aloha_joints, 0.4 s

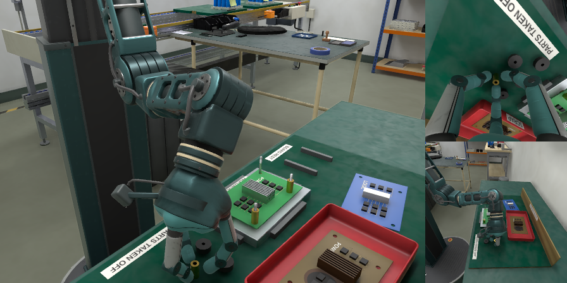R joints -1 19 88 -36 -88 -119, 514 -59 37, 0 0 -100, -43 90 0, 22, tips 0 -19 153, 17 10 152, -17 10 152. Torso joints 705. Base. Camera 842 -242 428, -75 49 -46, 55 84 0
[-0.011, 0.327, 1.529, -0.621, -1.531, -2.084, 0.15, 0.000, -0.019, 0.153, 0.017, 0.010, 0.152, -0.017, 0.010, 0.152, 0.705, 0.000, 0.000, 0.000]

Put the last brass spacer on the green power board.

[-0.011, 0.325, 1.519, -0.621, -1.521, -2.076, 0.06, 0.000, -0.011, 0.152, 0.010, 0.006, 0.152, -0.011, 0.007, 0.152, 0.705, 0.000, 0.000, 0.000]
